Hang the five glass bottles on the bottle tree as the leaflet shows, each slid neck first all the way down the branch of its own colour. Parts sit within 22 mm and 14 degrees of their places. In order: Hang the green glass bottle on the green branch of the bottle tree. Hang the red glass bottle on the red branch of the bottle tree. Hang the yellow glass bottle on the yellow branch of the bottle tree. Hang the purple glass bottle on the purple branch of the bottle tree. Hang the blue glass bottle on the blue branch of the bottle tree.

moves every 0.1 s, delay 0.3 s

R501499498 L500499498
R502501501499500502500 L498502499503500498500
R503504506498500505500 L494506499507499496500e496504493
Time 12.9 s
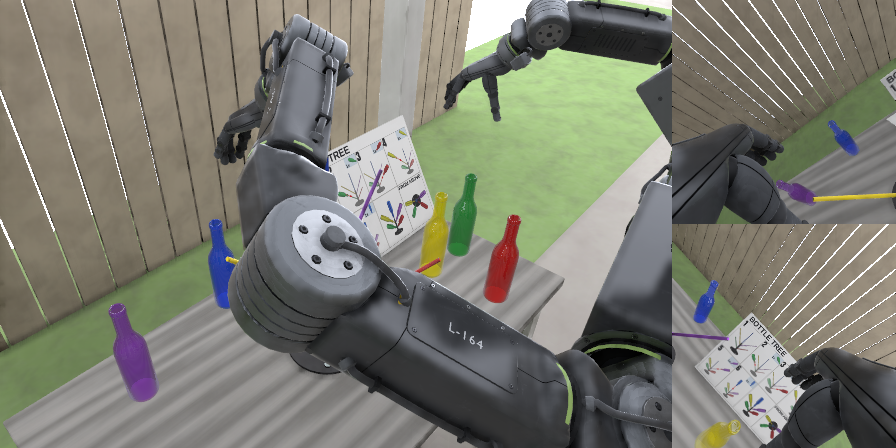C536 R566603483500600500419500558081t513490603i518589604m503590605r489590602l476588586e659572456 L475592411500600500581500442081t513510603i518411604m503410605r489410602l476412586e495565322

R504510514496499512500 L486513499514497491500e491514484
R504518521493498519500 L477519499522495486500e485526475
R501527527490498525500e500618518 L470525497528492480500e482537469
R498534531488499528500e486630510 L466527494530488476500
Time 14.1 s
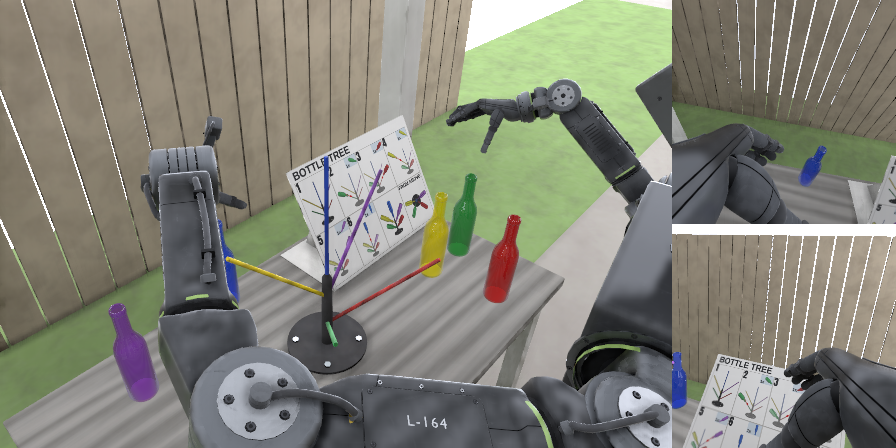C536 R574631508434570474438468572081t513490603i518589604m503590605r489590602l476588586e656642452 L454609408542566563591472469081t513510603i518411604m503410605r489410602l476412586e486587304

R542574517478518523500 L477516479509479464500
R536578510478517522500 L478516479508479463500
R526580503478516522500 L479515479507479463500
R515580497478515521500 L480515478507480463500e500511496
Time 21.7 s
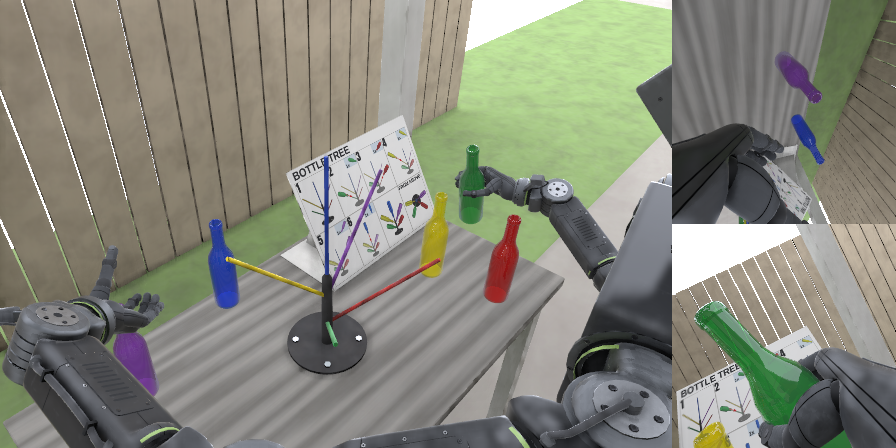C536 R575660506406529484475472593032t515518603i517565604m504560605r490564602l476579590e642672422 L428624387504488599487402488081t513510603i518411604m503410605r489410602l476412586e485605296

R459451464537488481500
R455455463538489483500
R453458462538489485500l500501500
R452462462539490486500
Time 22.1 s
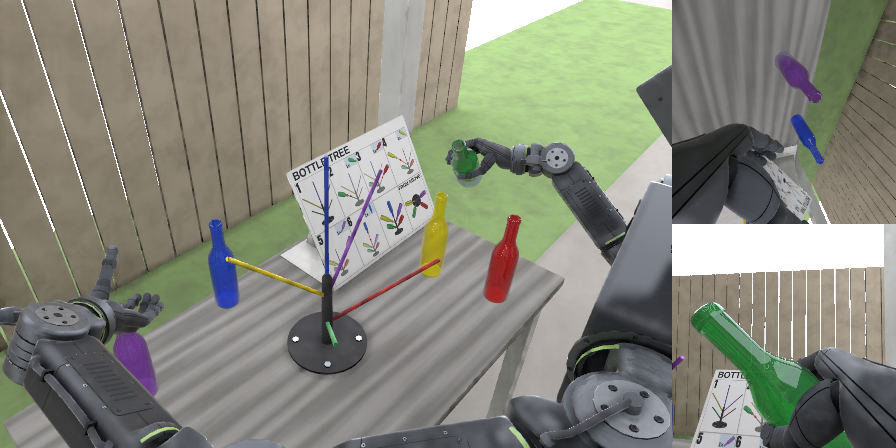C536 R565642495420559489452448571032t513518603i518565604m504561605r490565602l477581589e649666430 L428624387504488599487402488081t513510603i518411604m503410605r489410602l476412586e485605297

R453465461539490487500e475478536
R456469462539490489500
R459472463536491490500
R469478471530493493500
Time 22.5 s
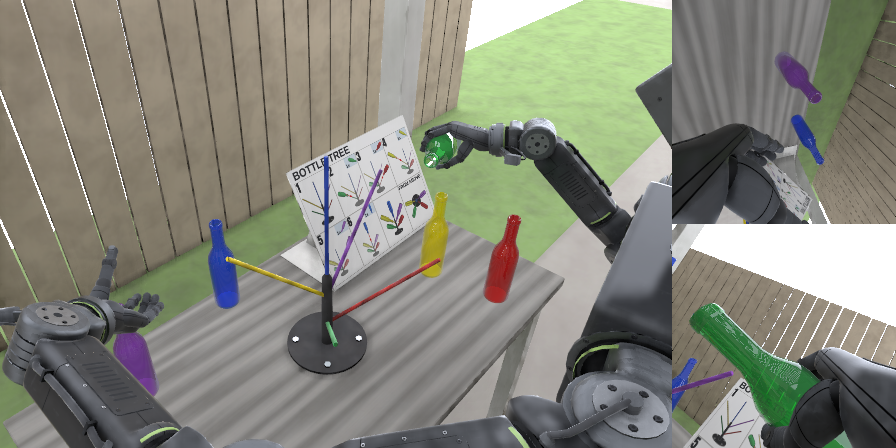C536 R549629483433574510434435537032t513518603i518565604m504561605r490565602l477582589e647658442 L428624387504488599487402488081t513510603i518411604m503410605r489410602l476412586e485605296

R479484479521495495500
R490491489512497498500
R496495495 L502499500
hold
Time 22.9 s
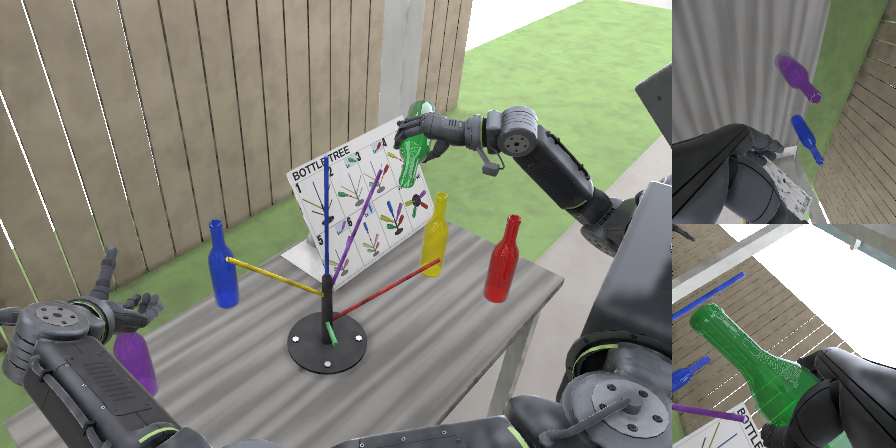C536 R535620473440573533424436504032t513518603i518565604m504561605r490565602l477582589e637651453 L427624387504488599487402488081t513510603i518411604m503410605r489410602l476412586e485605296

R501498500501500500500
R501499500
hold
hold
Rt502539484i499480496r501493499l500501500 B498503499
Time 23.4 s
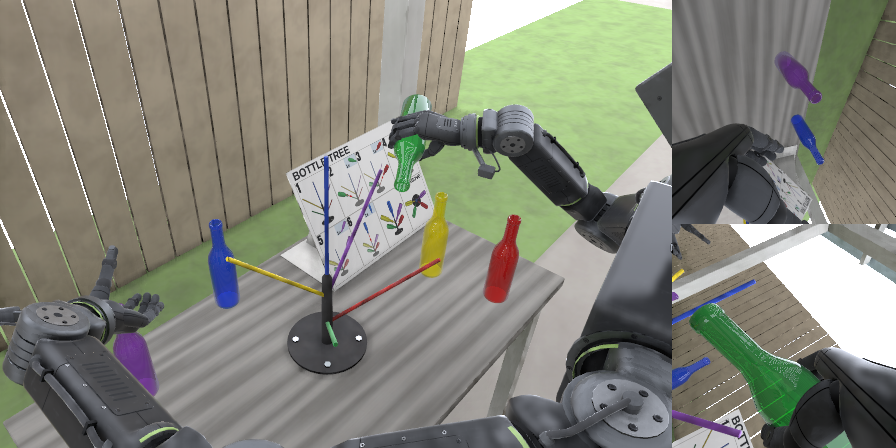C536 R533619471441571537423437498032t513518603i518565604m504561605r490565602l477582589e635650455 L428624387504488599487402488081t513510603i518411604m503410605r489410602l476412586e485605296

B493510495
B486522491
Rl500499501 B479533486
B474542482
B470549480
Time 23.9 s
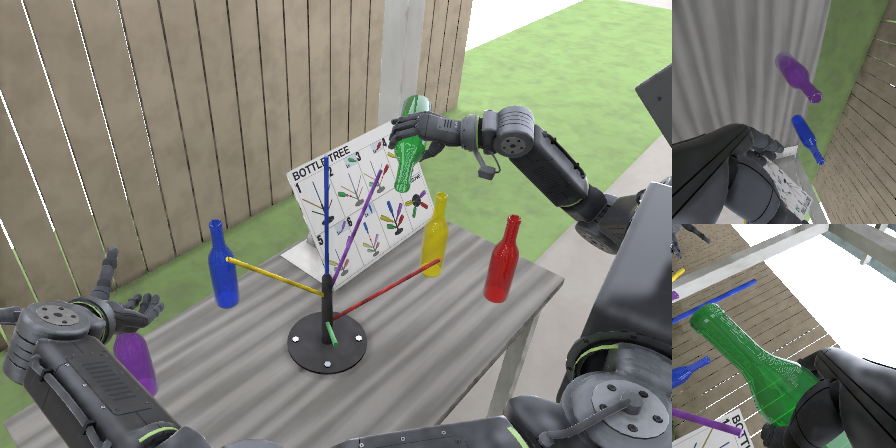C536 R534619470441571538423437499032t513518603i518565604m504561605r490565602l477583588e635649453 L428624387505488599487401489081t513510603i518411604m503410605r489410602l476412586e485605295

Rl500498501 B467553478
B466553477
B468551478
B471547480
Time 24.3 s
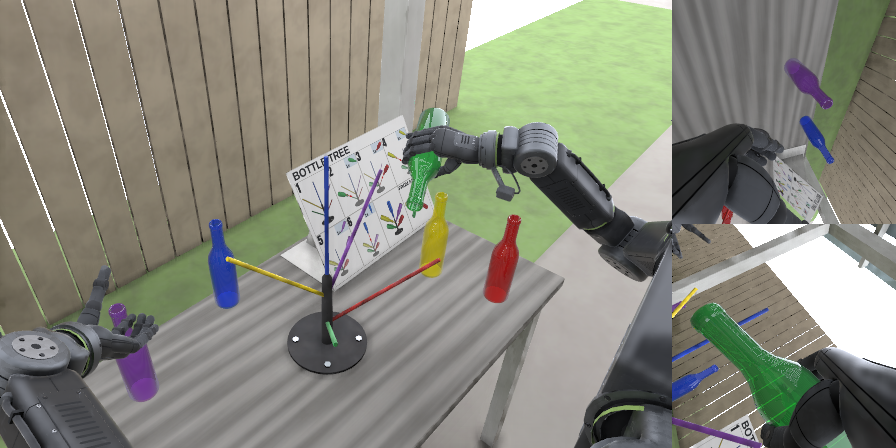C536 R539619453443571541423436502032t513518603i517565604m504561605r490565602l477582589e639649431 L429624374509488599487402489081t513510603i518411604m503410605r489410602l476412586e481605281

B475540483
B480531487
B487520492
hold
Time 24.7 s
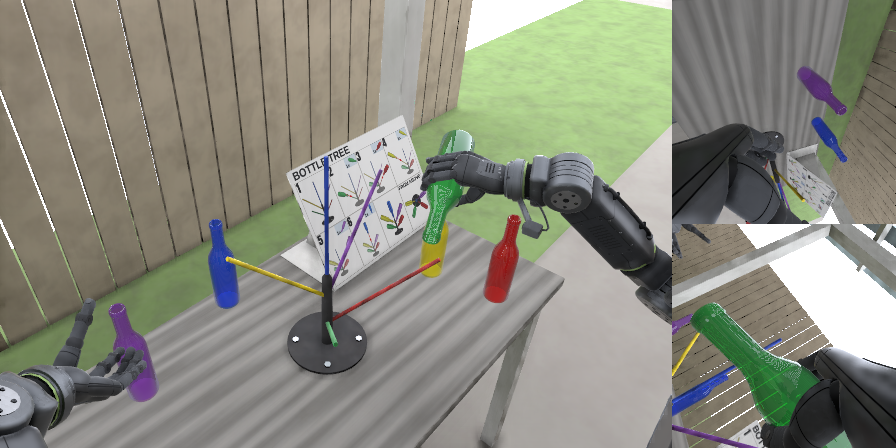C536 R544619433445571544423437507032t513518603i517565604m504561605r490565602l477582589e643649403 L429624361515488598486402490081t513510603i518411604m503410605r489410602l476412586e476605264

hold
hold
hold
hold
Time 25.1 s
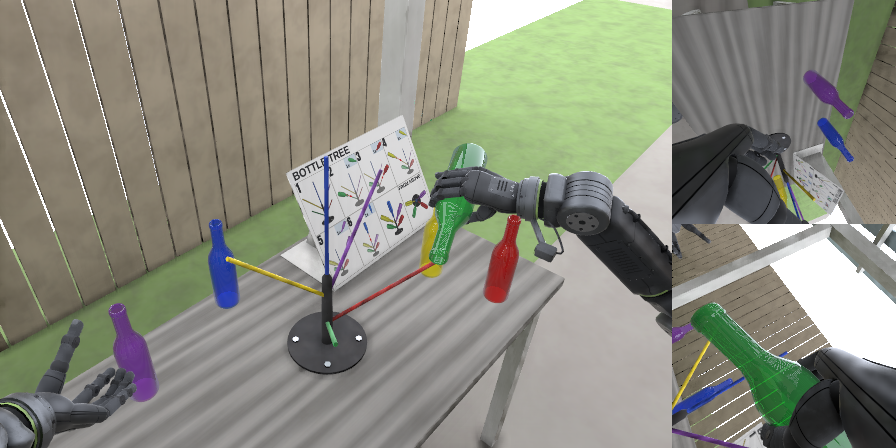C536 R545618421447571546423437509032t513518603i517565604m504561605r490565602l477582589e644650391 L429624353518487597485402490081t513510603i518411604m503410605r489410602l476412586e473605257

hold
Rt501538485l501500500
hold
hold
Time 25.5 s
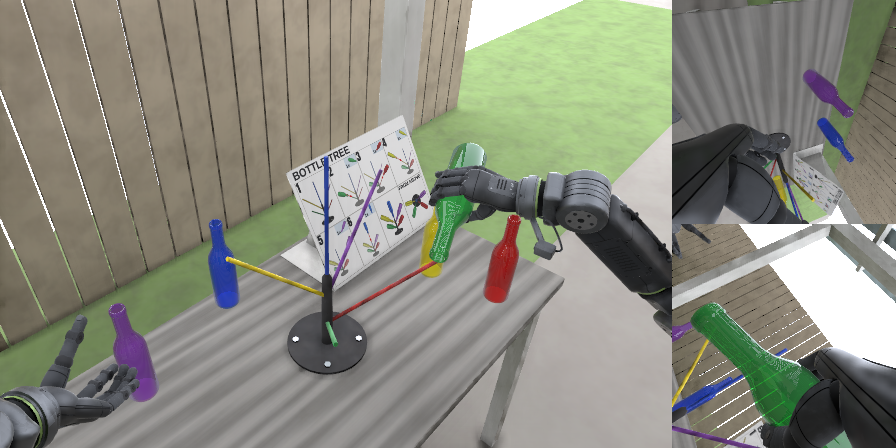C536 R546619422447571546423437509032t513518603i517565604m504561605r490565602l477582589e644650391 L429624355518488598486402491081t513510603i518411604m503410605r489410602l476412586e473605256

hold
hold
R493498494505499498500
R483498489510498497500
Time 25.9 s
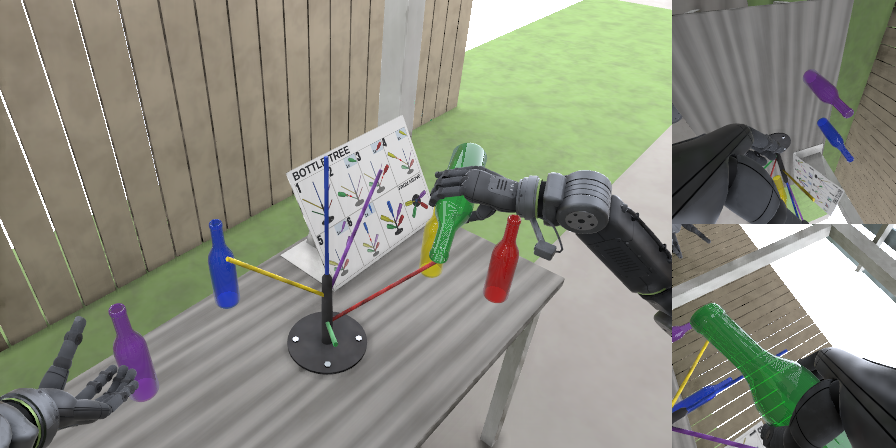C536 R546619422447571546423437509032t513518603i517565604m504561605r490565602l478582589e644649391 L429624354518488598485402491081t513510603i518411604m503410605r489410602l476412586e473605256

R467498478520497494500i500480497l500501500
R454497468529496491500
R447497458537495490500
R447496451540494490500
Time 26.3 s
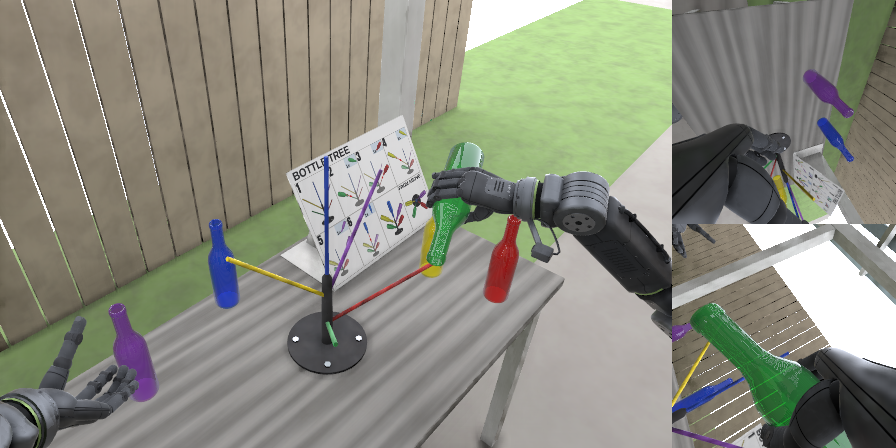C536 R544619422447571547422437507032t513518603i517565604m504561605r490565602l478582589e642649392 L429624354518488598486402490081t513510603i518411604m503410605r489410602l476412586e473605256

R452497446542493491500
R458498444542493491500
R465500442543494492500
R471502442543494493500
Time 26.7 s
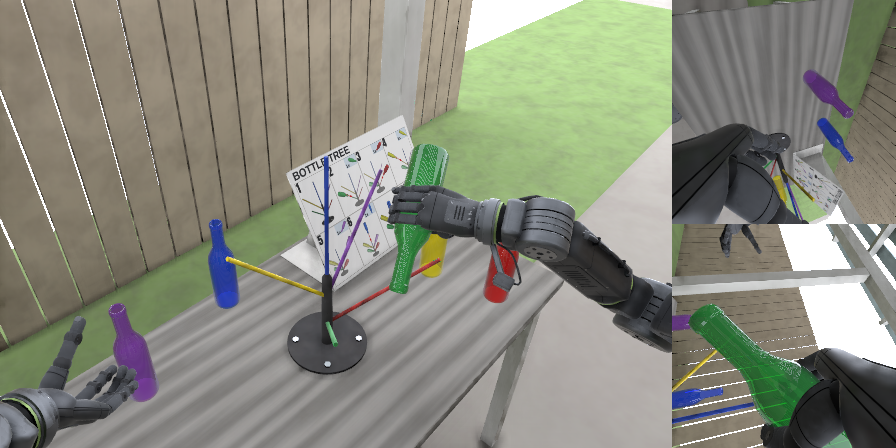C536 R526618410452553570416450480032t513518603i518565605m504561605r490565602l478583588e626650394 L429624354518488598485402491081t513510603i518411604m503410605r489410602l476412586e473605256

R476504442542494494500
R480507444542493494500
R484509447542493495500
R487513451542493495500
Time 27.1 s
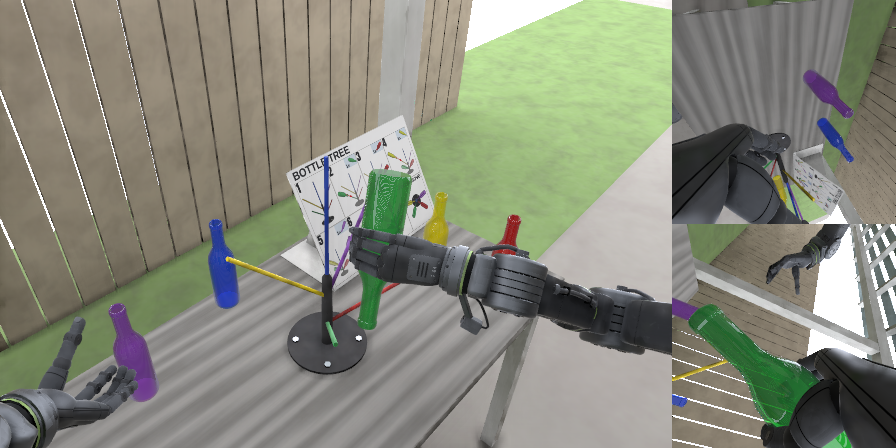C536 R512617392451519585414477455032t513518603i518565605m504561605r490565602l478583588e611652392 L429624354518488598485402490081t513510603i518411604m503410605r489410602l476412586e473605256

R489517458542492496500
R490521465542492497500
R490527476541491497500
R491531487538492497500
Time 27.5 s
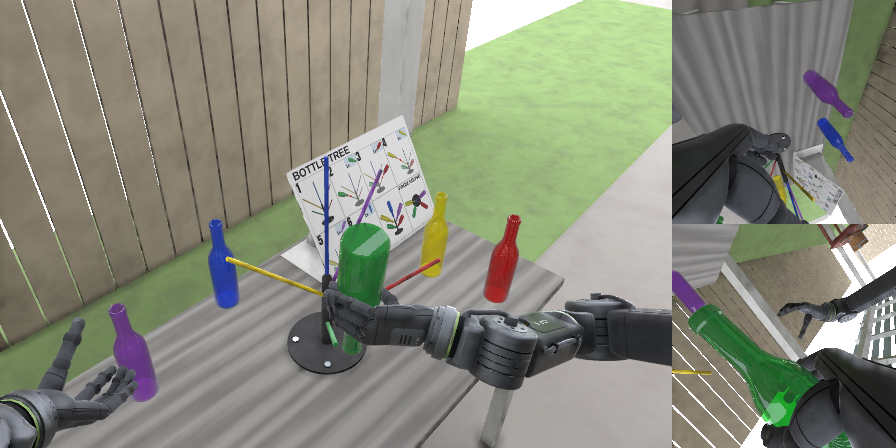C536 R505619373445480581417509445032t513518603i518565605m504561605r490565602l478583588e604653389 L429624354518488598485402490081t513510603i518411604m503410605r489410602l476412586e473605256

R494529496530493497500
R497523502521495497500
R499513503511497498500
R500505503505499499500
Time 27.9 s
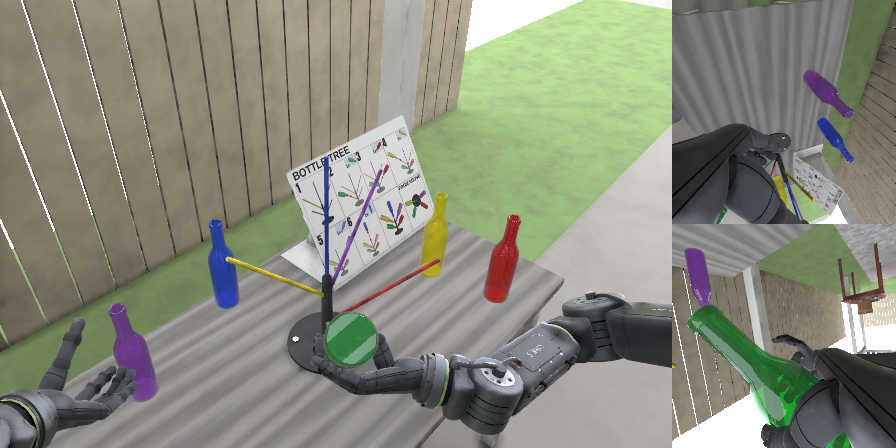C536 R501626362437447557423539450032t513518603i518565605m504561605r490565602l478583588e605652390 L429624354518488598485402490081t513510603i518411604m503410605r489410602l476412586e473605256

hold
hold
Rt502538485m499484493r500492498l499501500
R502499500
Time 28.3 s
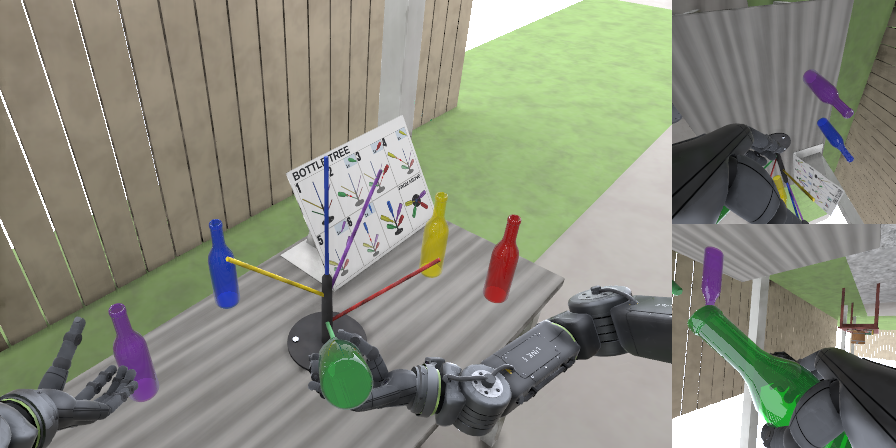C536 R499632362433439543426550455032t513518603i518565605m504561605r490565602l478583588e608651392 L429624354518488598485402490081t513510603i518411604m503410605r489410602l476412586e473605256

R502501502498500500500
R502504507497500500500t503538485r500493499l499502499
R502507511
R502509513498500500500
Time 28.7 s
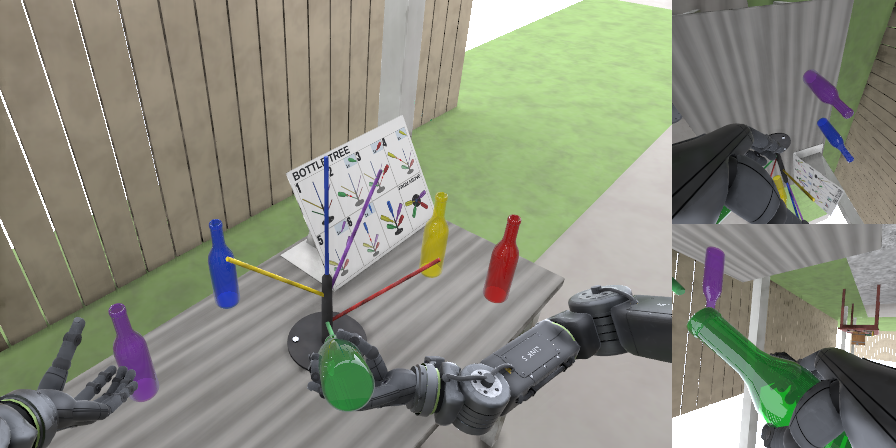C536 R499632362433439543426550455032t513518603i518565605m502560605r490565602l477584588e608651392 L429624354518488598485402490081t513510603i518411604m503410605r489410602l476412586e473605256

R501511514
R500512514
R500514517
R499520525
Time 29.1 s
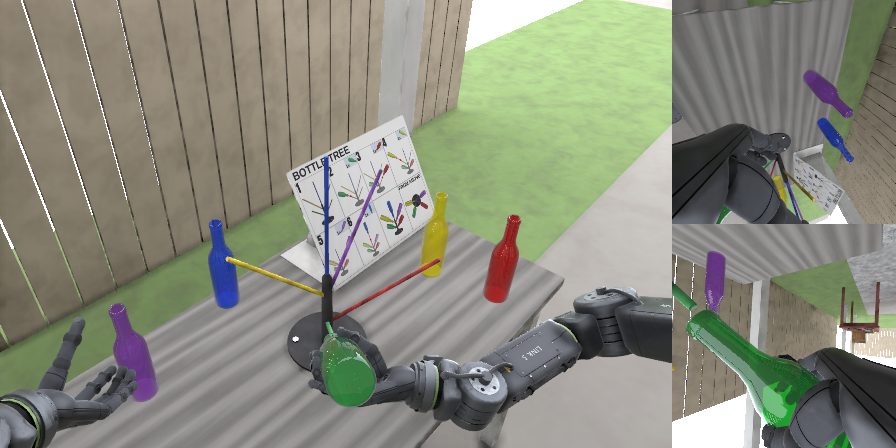C536 R500635365433440544426549454032t512518603i518565605m502560605r490564602l477586587e610651392 L429624354518488598485402490081t513510603i518411604m503410605r489410602l476412586e473605256

R498525533i500479496m502485494r501493498l500501500e512504499
R498529537e511505497
R498531537e509507495
R498534538501500500500l500499500e506507494
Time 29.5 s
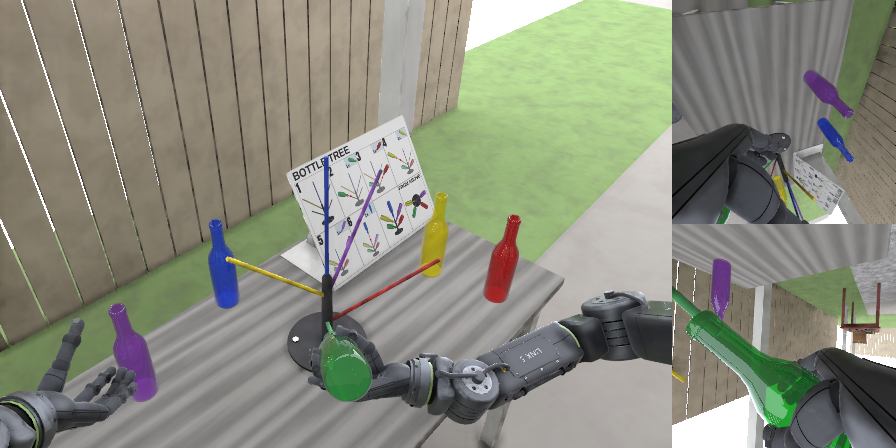C536 R499640371433441544426549454032t511518603i518565605m502560605r489565602l476586587e613653392 L429624354518488598485402490081t513510603i518411604m503410605r489410602l476412586e473605256

R498536539502500499500e502502498
R498537539502500499500e495495504
R498537539502500500500t504538485l500499501
R498537539502500500500
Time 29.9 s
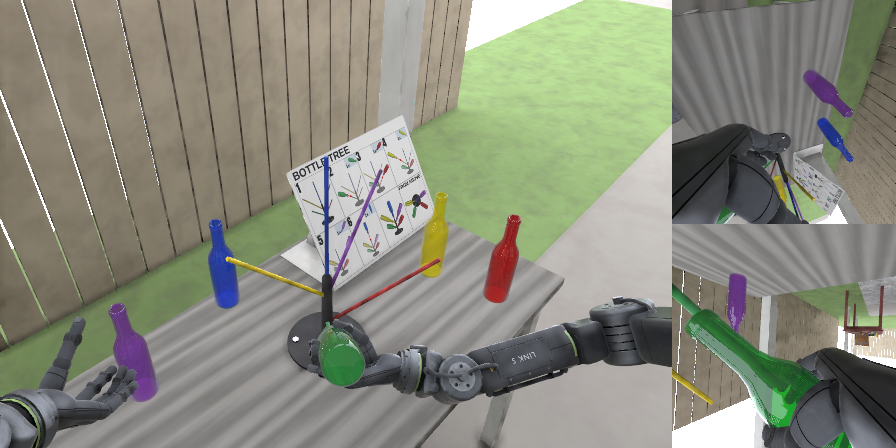C536 R498652385433440544426549454032t512518603i518565605m503560605r490564602l477586587e617655390 L429624354518488598486402490081t513510603i518411604m503410605r489410602l476412586e473605256

R498533535502500500500
R499526528l499500500
R500518521501500500500
R500512514l499501499
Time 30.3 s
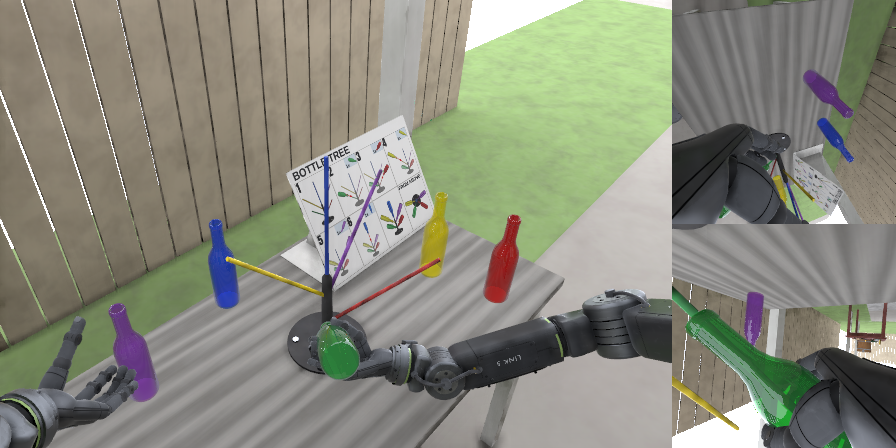C536 R497665399433439542426550456032t513518603i518565605m503560605r490564601l477585587e614652392 L429624354518488598485402490081t513510603i518411604m503410605r489410602l476412586e473605256

R500507509
Rl500502499
Rm501485493l500496502
hold
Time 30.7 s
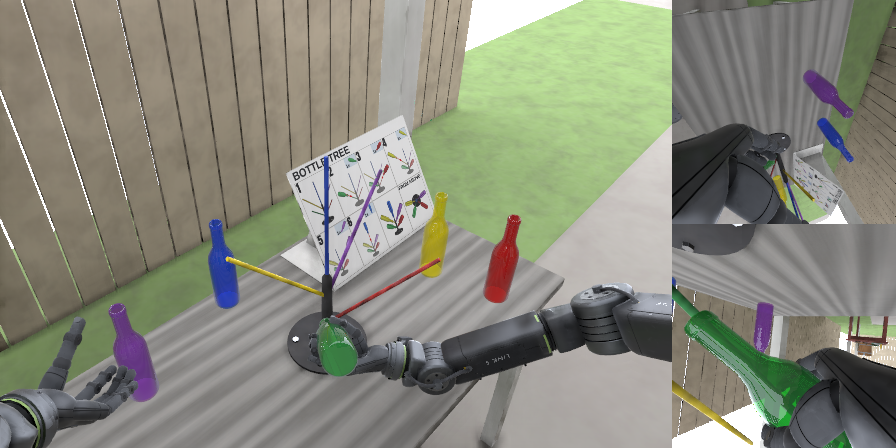C536 R497672406433438541426551456032t513518603i518565605m503560605r490564601l477585587e610650393 L429624354518488598485402490081t513510603i518411604m503410605r489410602l476412586e473605256

Rl499500500
Rm500485494l500496502
Rt503530491i499484498m500488496r500495499l500493503
R502500499t501510498i500494500m500496499r500498500l501496502
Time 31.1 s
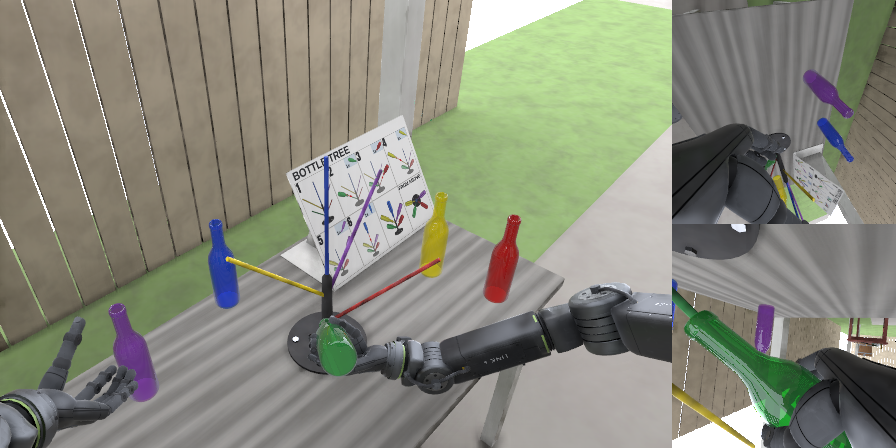C536 R497673407433438541426551456032t513518603i518565605m504560604r490564601l477583588e609650393 L429624354518488598485402490081t513510603i518411604m503410605r489410602l476412586e473605256

Rt499500500i500501500m501500500r500501500l500501499
R502500498t499499500m501501500r500502500l500504498
R502500498t499500500i500501500m500502500r500503500
Rt499499500i500501500m500502500r500503500l500503499
R502501498t499495500i500505500m500507499r500506500l500503498
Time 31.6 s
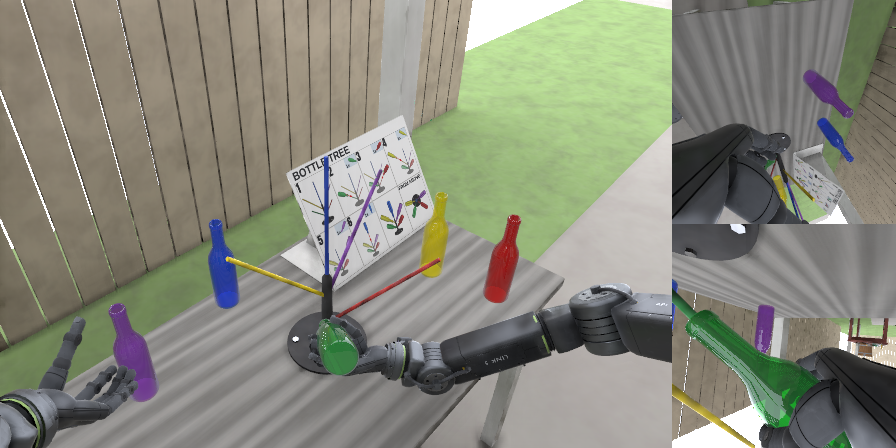C536 R497673407433438541426551456035t514516603i518566605m503561605r490564602l477581589e609650393 L429624354518488598485402490081t513510603i518411604m503410605r489410602l476412586e473605256

Rt499487501i500512500m500516500r500511500l500504498
Rt499481501i499517500m500519500r500515501l500504497
Rt500480500i499514500m500519501r500515501l500504498
Rt500486499m500514500r500513500l500502499
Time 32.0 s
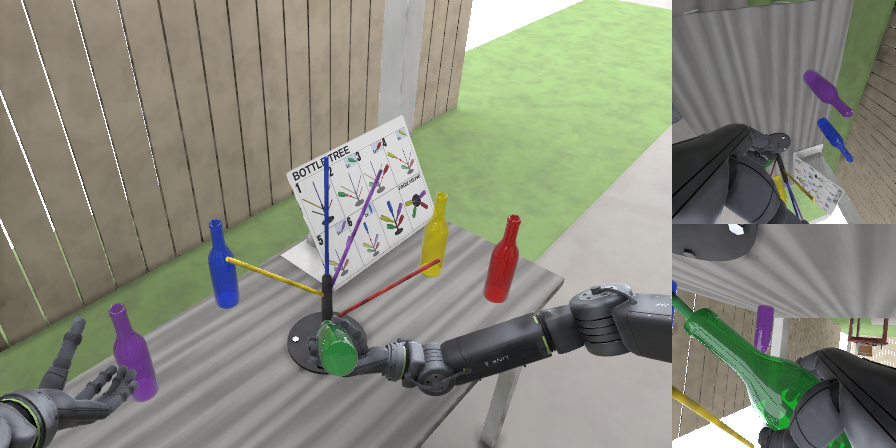C536 R497673406433438541426551456041t513514603i519569605m504564605r490568602l476586587e609651392 L429624354518488598485402490081t513510603i518411604m503410605r489410602l476412586e473605256

R501499500i500504499
Rl500499500
hold
Ri500501500
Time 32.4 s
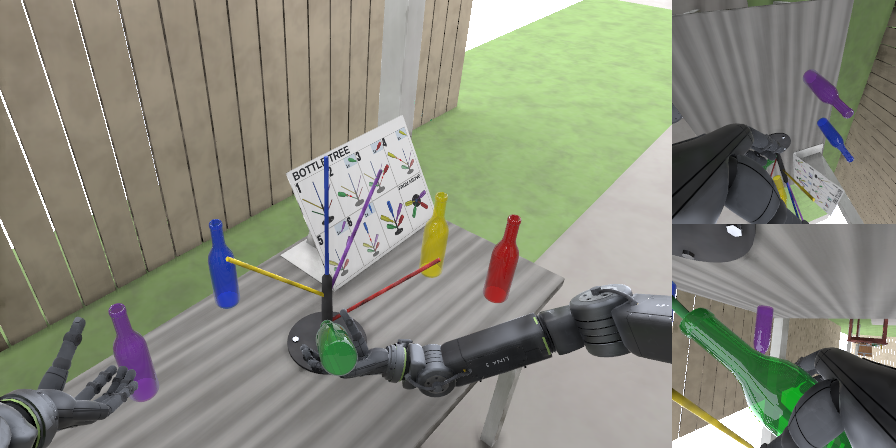C536 R497674406433438541426551456081t512492604i518587605m504586606r490586603l477589585e609651392 L429624354518488598485402490081t513510603i518411604m503410605r489410602l476412586e473605256

hold
R505503497
R512508494
R524520487
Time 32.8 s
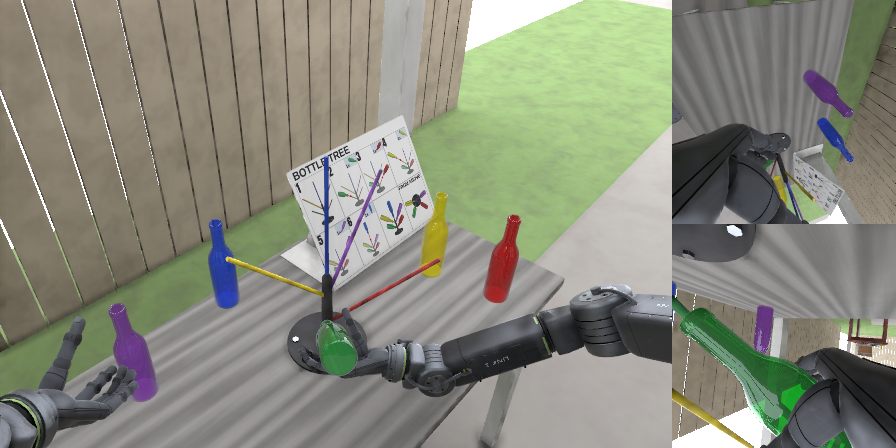C536 R497674406433438541426551456081t512490603i518589604m504590605r490590602l477588585e609651392 L429624354518488598485402490081t513510603i518411604m503410605r489410602l476412586e473605256

R535531480501500500500
R545533474494503500500
R551525471484509501500
R549511474473514502500
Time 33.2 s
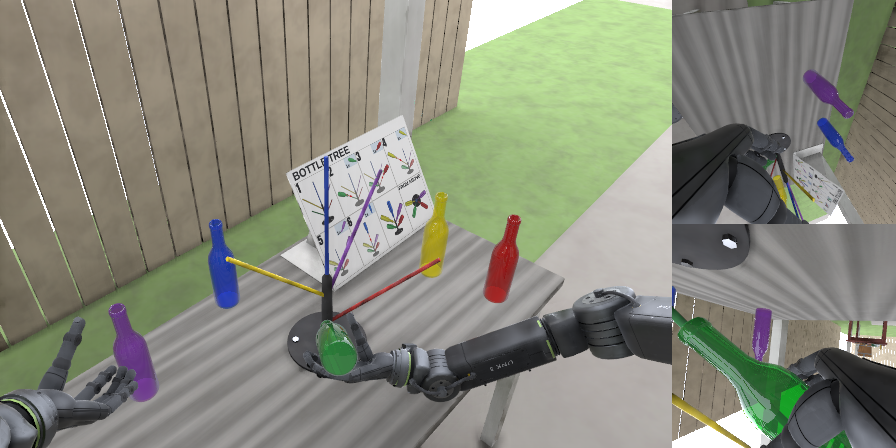C536 R500676404433438541426551456081t512490603i518589604m504590605r490590602l477588585e612652392 L429624354518488598485402490081t513510603i518411604m503410605r489410602l476412586e473605256

R545500479466517501500
R538493487463518502500
R533493493462517502500
R528495500462517504500
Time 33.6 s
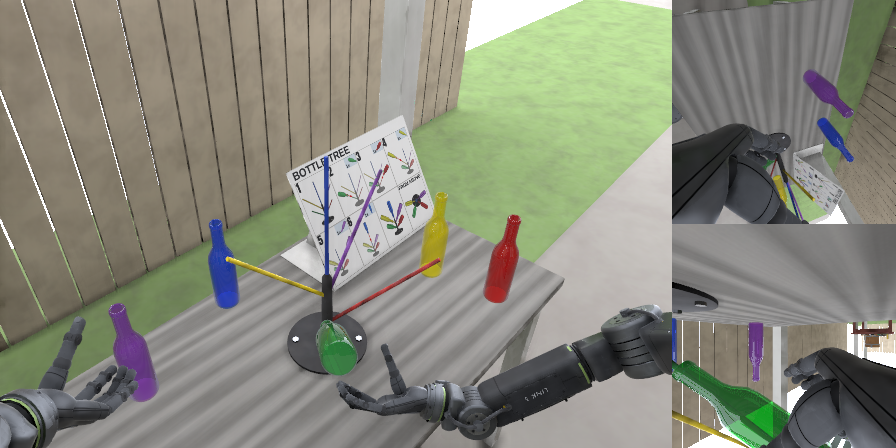C536 R516686395437446556422544455081t512490603i518589604m504590605r490590602l477588585e625659387 L429624354518488598485402490081t513510603i518411604m503410605r489410602l476412586e473605256

R525499507461517505500
R523501513461517507500e514500495
R522502518461516509500
R521502521462514511500
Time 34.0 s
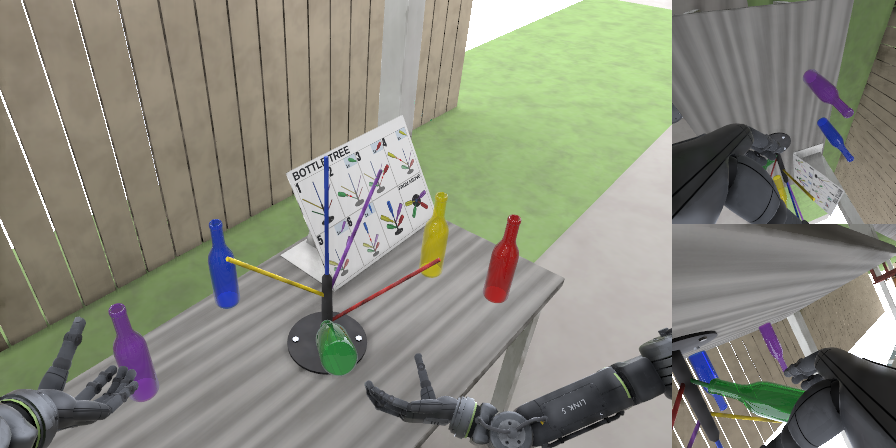C536 R527685393451472583413525457081t512490603i518589604m504590605r490590602l477588585e637662380 L429624354518488598485402490081t513510603i518411604m503410605r489410602l476412586e473605257

R522502524462513512500
R524503527463512514500
R526504529463512516500
R528505530464512519500
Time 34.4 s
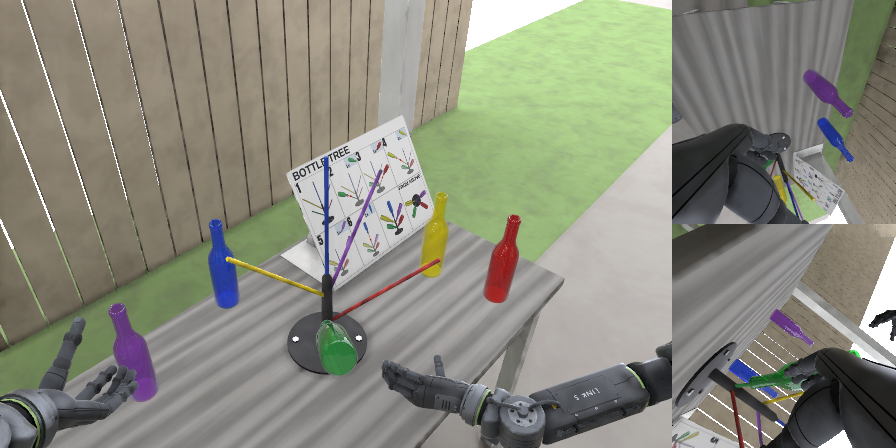C536 R535687398469511594405499469081t512490603i518589604m504590605r490590602l477588585e643662379 L429624354518488598485402490081t513510603i518411604m503410605r489410602l476412586e473605257

R531506532464512520500e527482505
R533506532466512521500e529481503
R536506532467512522500
R539506531468512523500
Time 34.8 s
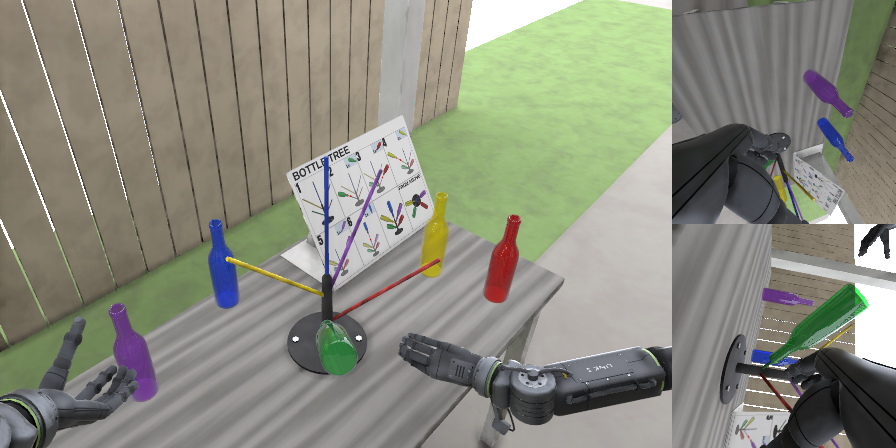C536 R545690408477551583405469493081t512490603i518589604m504590605r490590602l477588585e651657380 L429624354518488598485402490081t513510603i518411604m503410605r489410602l476412586e473605257

R541506531469512523500
R545505531470513523500
R548504530470514524500
R552503529470515525500
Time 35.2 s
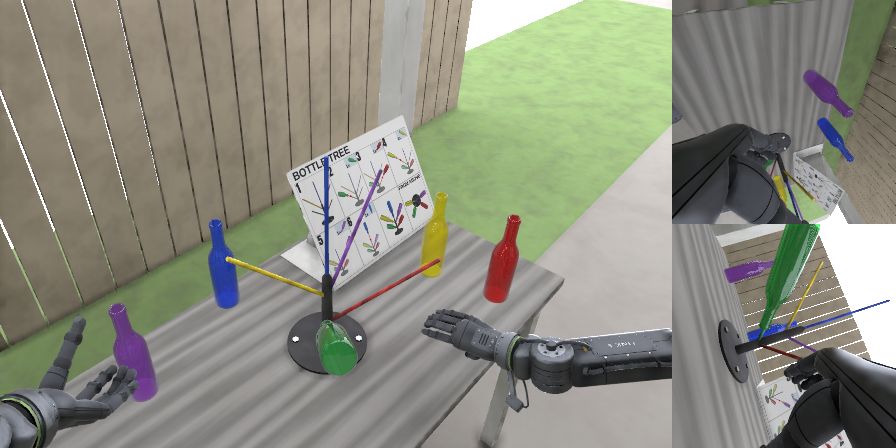C536 R555693417472572564416450519081t512490603i518589604m504590605r490590602l477588585e661651380 L429624354518488598485402490081t513510603i518411604m503410605r489410602l476412586e473605257

R556503528470515526500
R560501528471515527500
R563500527473515529500
R564499526475516530500
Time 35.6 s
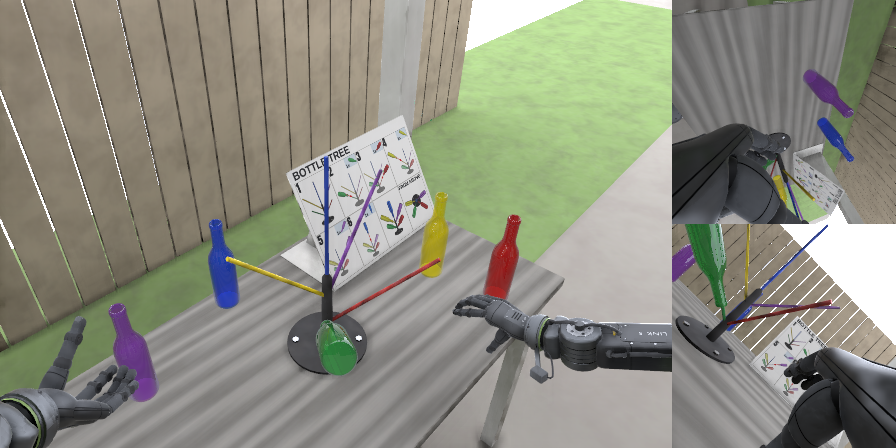C536 R572695428455581538440441555081t512490603i518589604m504590605r490590602l477588585e672648372 L429624354518488598485402490081t513510603i518411604m503410605r489410602l476412586e473605257

R563498525476516532500
R558497528478515533500e493517476
R551496531479514535500e487517488
R540495537481514536500
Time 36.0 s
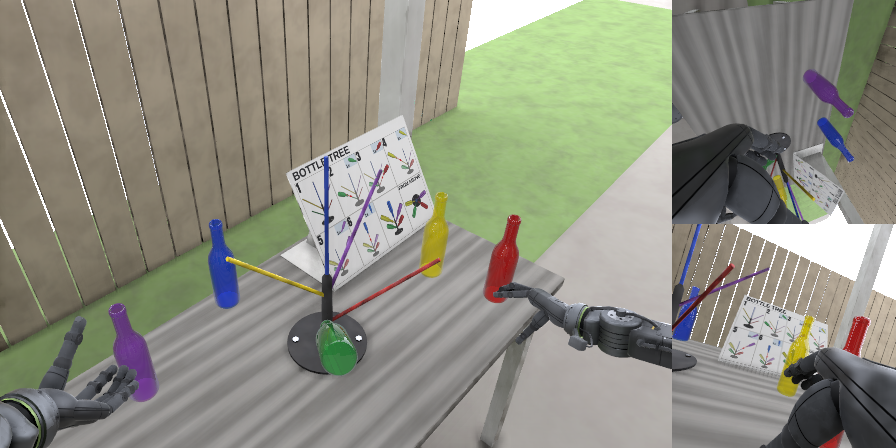C536 R592694437434572521471449581081t512490603i518589604m504590605r490590602l477588585e677652358 L429624354518488598486402490081t513510603i518411604m503410605r489410602l476412586e473605257

R528495542481513537500
R513494547482512536500
R499493551483510535500
R490492545487508530500
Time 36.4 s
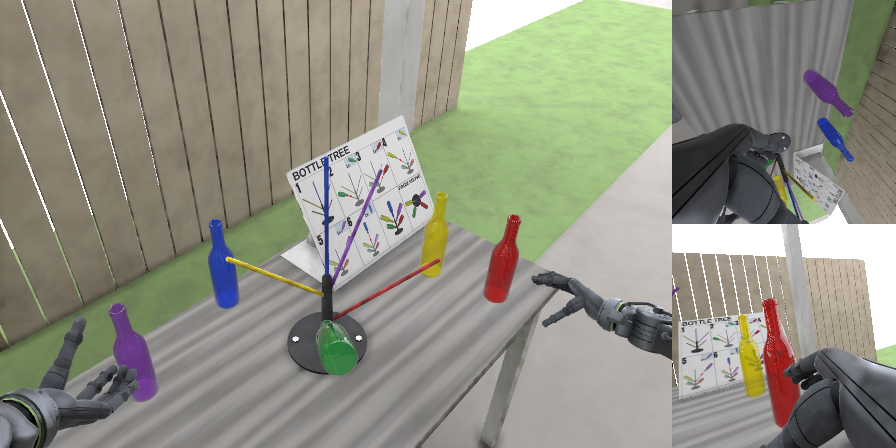C536 R610692447413545519503467594081t512490603i518589604m504590605r490590602l477588585e674657353 L429624354518488598486402490081t513510603i518411604m503410605r489410602l476412586e473605257

R488493535490506522500
R490495521494504513500
hold
R498498503499501502500
